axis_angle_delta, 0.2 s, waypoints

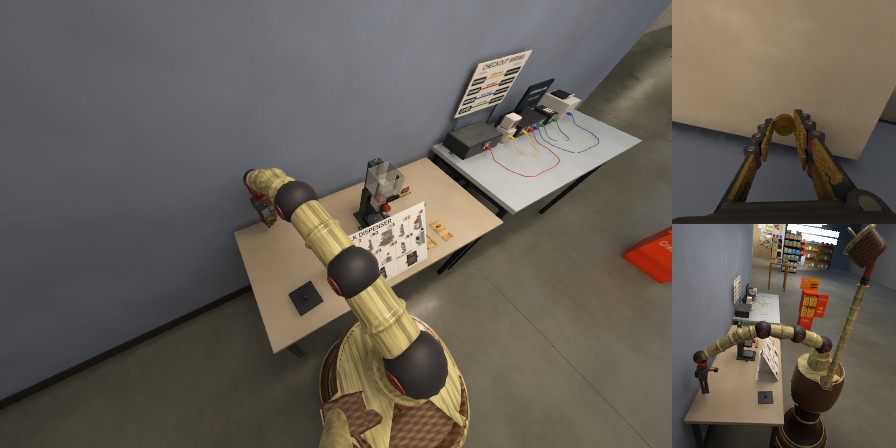R 781 293 807, 0 0 -100, -46 89 0, 31. Base. Camera 53 176 1717, 55 -17 -82, -29 -96 1

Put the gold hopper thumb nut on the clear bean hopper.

position: -0.3 -3.1 4.4; rotation: 0.03 0.00 1.00 6.8; gripper: 0.0
base: 0.0 0.0 0.0
